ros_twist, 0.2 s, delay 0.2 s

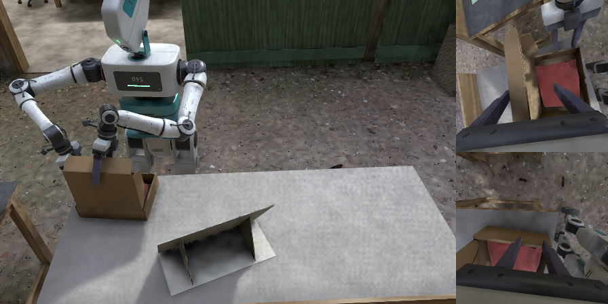R 408 -231 881, 0 27 -96, -100 0 0, 56. L 527 -77 1039, 25 -25 -93, -97 0 -26, 115. Base. Camera 1496 523 2045, -74 -8 -66, -8 100 -2

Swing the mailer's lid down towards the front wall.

right_twist: {linear: {x: 0.000, y: 0.000, z: 0.000}, angular: {x: 0.00, y: 0.00, z: 0.00}}
right_gripper: {position: 0.056}
left_twist: {linear: {x: -0.001, y: 0.004, z: 0.000}, angular: {x: 0.00, y: 0.00, z: 0.00}}
left_gripper: {position: 0.115}
cmd_vel: {linear: {x: 0.000, y: 0.000}, angular: {z: 0.00}}
